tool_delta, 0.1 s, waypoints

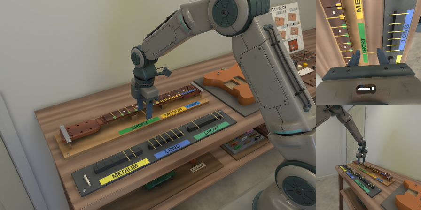R -35 570 736, -1 100 0, 55 0 -84, 50. Base. Camera 650, 2 59 81, 100 -3 0

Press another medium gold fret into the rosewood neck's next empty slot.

R583447500500500501490 B501500500
